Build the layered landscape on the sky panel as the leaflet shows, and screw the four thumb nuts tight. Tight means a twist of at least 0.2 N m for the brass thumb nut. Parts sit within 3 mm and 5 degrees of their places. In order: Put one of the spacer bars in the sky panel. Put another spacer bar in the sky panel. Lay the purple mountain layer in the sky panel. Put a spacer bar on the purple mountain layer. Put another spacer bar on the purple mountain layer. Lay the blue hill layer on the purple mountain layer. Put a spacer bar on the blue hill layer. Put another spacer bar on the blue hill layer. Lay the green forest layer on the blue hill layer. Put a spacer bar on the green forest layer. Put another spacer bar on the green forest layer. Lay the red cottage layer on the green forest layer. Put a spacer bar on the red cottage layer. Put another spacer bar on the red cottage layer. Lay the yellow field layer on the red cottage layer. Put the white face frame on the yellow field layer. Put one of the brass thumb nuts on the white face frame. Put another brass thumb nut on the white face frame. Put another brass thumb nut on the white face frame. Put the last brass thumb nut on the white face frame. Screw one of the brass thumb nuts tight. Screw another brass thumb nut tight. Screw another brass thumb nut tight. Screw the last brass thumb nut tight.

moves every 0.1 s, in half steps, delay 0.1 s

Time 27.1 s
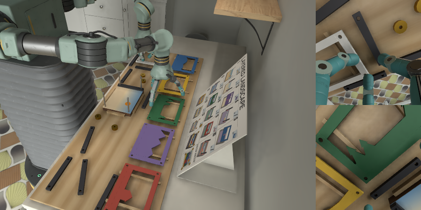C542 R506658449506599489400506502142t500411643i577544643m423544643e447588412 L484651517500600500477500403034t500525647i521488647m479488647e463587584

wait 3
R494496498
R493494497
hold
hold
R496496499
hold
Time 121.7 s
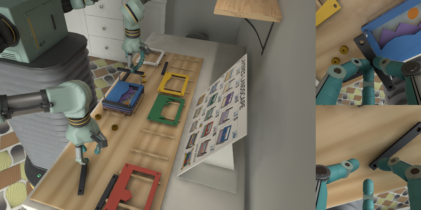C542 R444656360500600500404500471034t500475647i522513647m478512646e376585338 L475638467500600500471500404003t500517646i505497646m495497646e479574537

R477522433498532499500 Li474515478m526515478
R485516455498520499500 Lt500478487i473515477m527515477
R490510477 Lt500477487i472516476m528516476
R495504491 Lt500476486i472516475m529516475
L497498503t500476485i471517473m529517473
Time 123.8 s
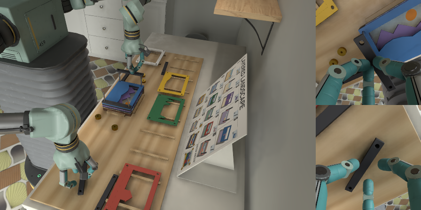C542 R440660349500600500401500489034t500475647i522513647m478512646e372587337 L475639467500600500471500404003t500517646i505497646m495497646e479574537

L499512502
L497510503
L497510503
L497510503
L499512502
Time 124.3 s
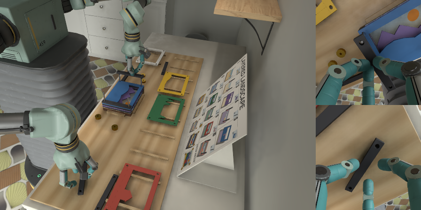C542 R440660349500600500401500489034t500475647i522513647m478512646e372587337 L475641467500600500471500404003t500517646i505497646m495497646e479576537

L499512502
L499512502
L500510503
hold
hold
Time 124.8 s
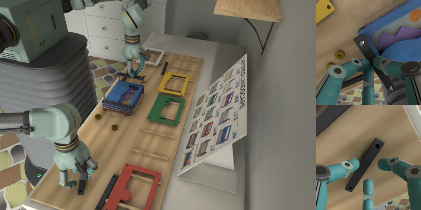C542 R440660349500600500401500489034t500475647i522513647m478512646e372587337 L475644467500600500471500404003t500517646i505497646m495497646e479578537

L497498503
L497498503
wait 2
L497508503
L497520503
L497536503
L499544502
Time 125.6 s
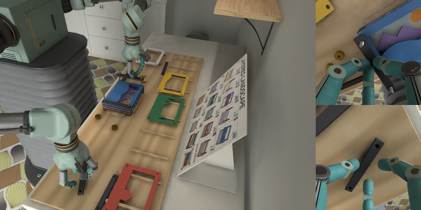C542 R440660348500600500401500489034t500475647i522513647m478512646e372587337 L475646467500600500471500404003t500517646i505497646m495497646e479579537

L499540502
L499530502
hold
L497508503
hold
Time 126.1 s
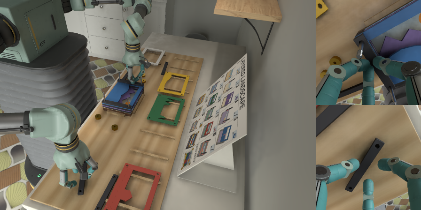C542 R440660349500600500401500489034t500475647i522513647m478512646e372587337 L475653467500600500471500404003t500517646i505497646m495497646e480583536

hold
hold
Lt500477486i472516474m528516474
Lt500497499i491505493m510505493
L499500502t500534507i534480508m466480508
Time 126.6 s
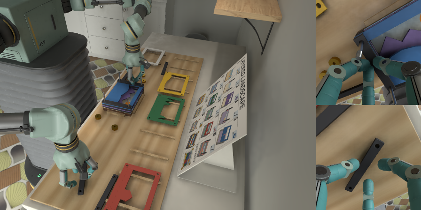C542 R440660348500600500401500489034t500475647i522513647m478512646e372587337 L475653467500600500471500404003t500517646i505498646m495498646e480583536

Lt500562501i562464502m438464502
Lt500565497i566461497m434461497
L499496502t500540490i544475489m456475489
L499482502
L502462501t500507497
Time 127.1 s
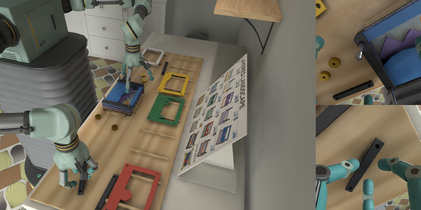C542 R440660348500600500401500489034t500475647i522513647m478512646e372587337 L475653467500600500471500404142t500587644i574458644m426458645e480583536

L513430490
L530404473i501499500
L559398443t500499500
R499496502 L585414414
L607448393
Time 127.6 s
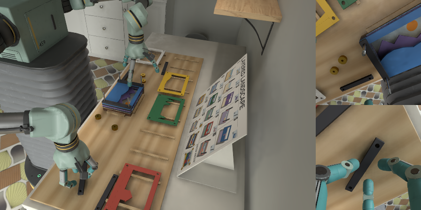C542 R440660349500600500401500489034t500475647i522513647m478512646e372587337 L482638460500600500471500404142t500589643i577456643m423456643e479573530

L616482385t500499500
L612518390
L603544398
L589570412
L575590427
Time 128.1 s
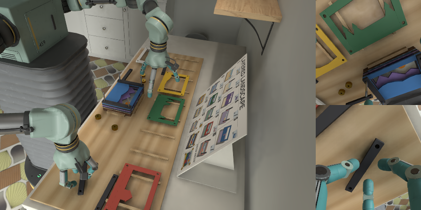C542 R440660348500600500401500489034t500475647i522513647m478512646e372587337 L503641439499600500471500404142t500588643i577456643m423456643e475576503

L556602447
L536600468
L519584487
L505562497
L500540503
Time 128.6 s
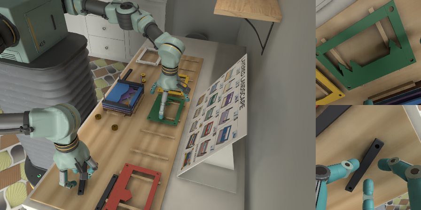C542 R440660348500600500401500489034t500475647i522513647m478512646e372587337 L511658431499600500471500404142t500588643i577456643m423456643e469590487

hold
hold
hold
hold
hold
hold
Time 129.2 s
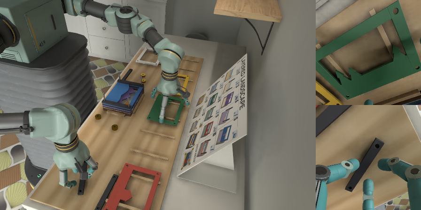C542 R440660348500600500401500489034t500475647i522513647m478512646e372587337 L511661431500600500471500404142t500588643i577456643m423456643e468592487

hold
L493496505
hold
hold
L495496506
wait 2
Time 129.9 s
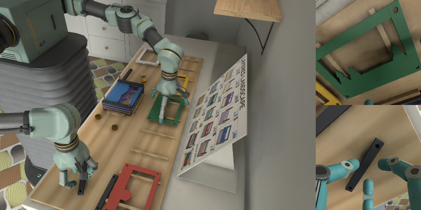C542 R440660348500600500401500489034t500475647i522513647m478512646e372587337 L511661431500600500471500404142t500588643i577456643m423456643e469591488

hold
L496498505
L495506503
L495516503
L495522503
L496520505
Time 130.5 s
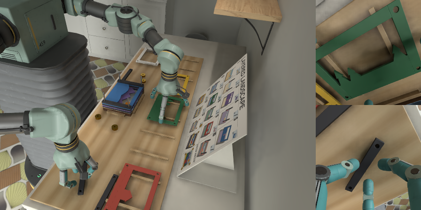C542 R440660349500600500401500489034t500475647i522513647m478512646e372587337 L511663431500600500471500404142t500588643i577456643m423456643e468593487

L497514503
hold
L496500505
hold
hold
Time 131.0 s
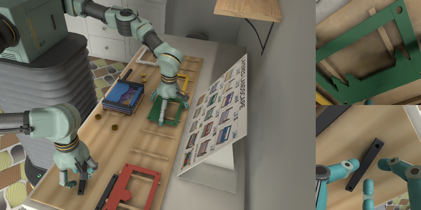C542 R440660348500600500401500489034t500475647i522513647m478512646e372587337 L511665431500600500471500404142t500588643i577456643m423456643e468594487

hold
L496498505t500497502i495503503m503501502
Lt500489504i488507504m510505504
Li488507503
Lt500492502i494504501m508504502
Lt500502499i497501501m505503502
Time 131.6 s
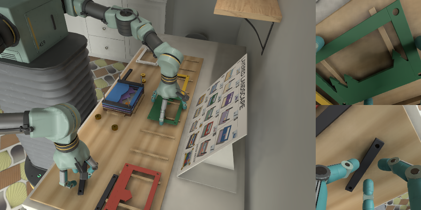C542 R440660348500600500401500489034t500475647i522513647m478512646e372587337 L511665431500600500471500404142t500579646i568462646m430460646e468594487

Lt500503500i490504504m511506504
Lt500497502i483508505m516509505
Lt500493503i482509505m518509505
hold
hold
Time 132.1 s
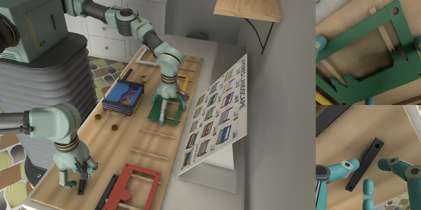C542 R440660348500600500401500489034t500475647i522513647m478512646e372587337 L511665431500600500471500404140t500580647i568464647m432464647e468594487

Li482506504m518506504
L496496505t500495501
L496482505
L493460505
L484420507
L467388512m519506504
L440380521
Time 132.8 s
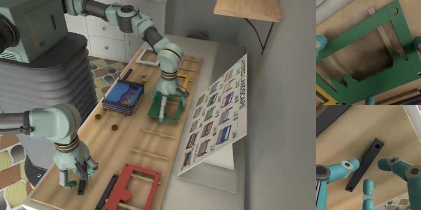C542 R441660348500600500401500489034t500475647i522513647m478512646e372587337 L510656431500600500471500404140t500580646i568464647m432464647e470588490

L413388528i481505504m519505504e529424575
L389406536
L365424543
L347444546
L340466548
